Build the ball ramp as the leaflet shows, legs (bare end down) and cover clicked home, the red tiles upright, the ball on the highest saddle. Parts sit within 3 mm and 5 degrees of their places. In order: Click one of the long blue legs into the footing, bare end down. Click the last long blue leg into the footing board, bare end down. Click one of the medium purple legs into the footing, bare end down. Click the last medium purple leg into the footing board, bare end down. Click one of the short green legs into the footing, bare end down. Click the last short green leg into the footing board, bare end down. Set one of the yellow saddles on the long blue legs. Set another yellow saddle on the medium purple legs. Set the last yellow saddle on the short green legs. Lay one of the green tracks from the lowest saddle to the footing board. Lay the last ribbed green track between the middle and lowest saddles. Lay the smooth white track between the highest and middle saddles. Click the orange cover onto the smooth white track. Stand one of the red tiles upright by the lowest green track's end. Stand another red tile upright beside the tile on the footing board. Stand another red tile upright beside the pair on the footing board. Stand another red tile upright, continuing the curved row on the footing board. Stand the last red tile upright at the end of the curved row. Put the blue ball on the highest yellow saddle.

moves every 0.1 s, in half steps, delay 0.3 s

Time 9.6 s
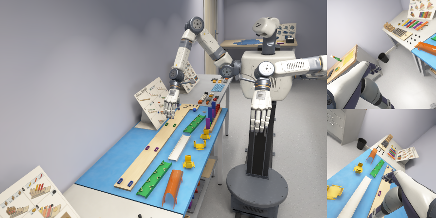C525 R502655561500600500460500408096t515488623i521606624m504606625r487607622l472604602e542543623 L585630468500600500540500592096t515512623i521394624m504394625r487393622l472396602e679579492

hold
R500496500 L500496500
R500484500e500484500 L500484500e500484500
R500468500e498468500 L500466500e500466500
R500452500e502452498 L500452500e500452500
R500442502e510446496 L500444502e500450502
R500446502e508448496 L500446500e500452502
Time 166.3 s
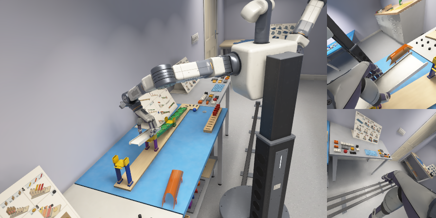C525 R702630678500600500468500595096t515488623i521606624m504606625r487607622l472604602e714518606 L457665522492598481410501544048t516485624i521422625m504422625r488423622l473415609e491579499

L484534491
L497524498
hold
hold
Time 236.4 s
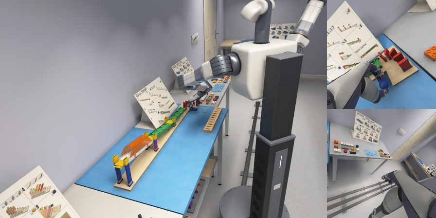C525 R702630678500600500468500595096t515488623i521606624m504606625r487607622l472604602e714518606 L543705678500600500592500460025t515474624i524434625m507434625r490460561l479460555e522624605

L485482476500494500500
L471470453500490500500e451494468
L456464426500484500500r499499499l500499498
L446460406500478500500
L440458397500476500500
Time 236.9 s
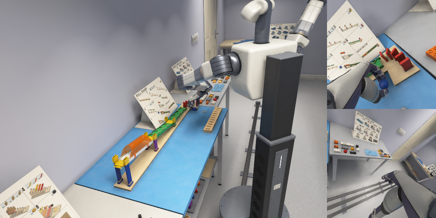C525 R702630678500600500468500595096t515488623i521606624m504606625r487607622l472604602e714518606 L542703676500600500592500462025t515474624i524434625m507434625r491459557l479460553e520623604

L438458393498476499500r500498499
L438460390498474499500
L436460389497474500500
L435460388497474500500
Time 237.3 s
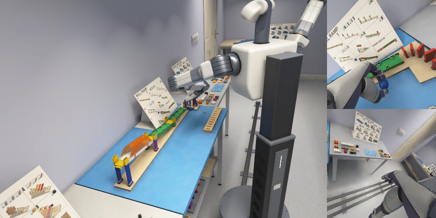C525 R701630678500600500468500595096t515488623i521606624m504606625r487607622l472604602e714518606 L532696659500600501597500474025t515474624i524434625m507434625r490458556l478459551e505621593

L435462388498474499500
L436464389498474499500
L436464389499474502500
L436464389499474502500
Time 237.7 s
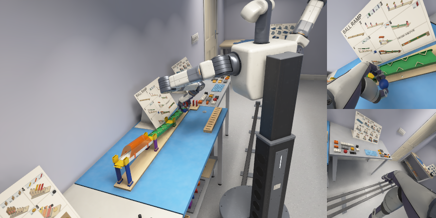C525 R702630678500600500468500595096t515488623i521606624m504606625r487607622l472604602e714518606 L519687637500600500600500491025t515474624i524434625m507434625r490457556l478459551e492615576

L435464388498474499500
L434464389498474499500
L435466388498474499500
L436466389499474502500
